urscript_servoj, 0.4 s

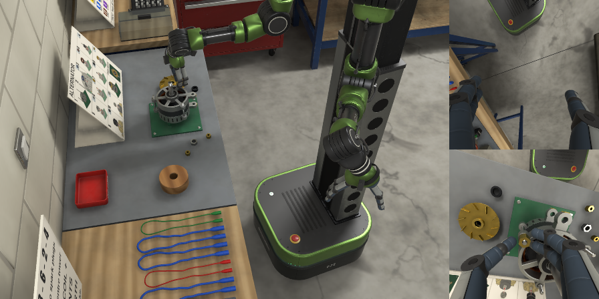R joints 7 4 86 -36 -80 -102, 492 -330 135, -1 6 -100, -14 99 6, 23, tips 0 -21 146, 12 20 147, -12 19 147. L joints 51 -14 124 -42 -106 -101, 199 481 256, 0 0 -100, -81 59 0, 126, tips 0 75 145, 12 -74 147, -12 -74 147. Torso joints 832. Base. Camera 798 1129 1439, -20 -62 -76, -94 34 -3
servoj([0.1300, 0.0696, 1.4945, -0.6224, -1.4034, -1.7841]) # right
rq_move(209) # right
set_thumb([0.000, -0.021, 0.146]) # right
set_index([0.012, 0.020, 0.147]) # right
set_middle([-0.012, 0.019, 0.147]) # right
servoj([0.8971, -0.2488, 2.1608, -0.7310, -1.8576, -1.7623]) # left
rq_move(0) # left
set_thumb([0.000, 0.075, 0.145]) # left
set_index([0.012, -0.074, 0.147]) # left
set_middle([-0.012, -0.074, 0.147]) # left
set_torso([0.832])
set_base([0.000, 0.000, 0.0000])

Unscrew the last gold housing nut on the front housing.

servoj([0.1547, 0.2238, 1.3008, -0.5140, -1.9367, -0.9401]) # right
rq_move(218) # right
set_thumb([0.000, -0.017, 0.146]) # right
set_index([0.012, 0.016, 0.147]) # right
set_middle([-0.012, 0.016, 0.147]) # right
servoj([0.8988, -0.2499, 2.1620, -0.7304, -1.8566, -1.7634]) # left
set_base([0.000, 0.000, 0.0004])
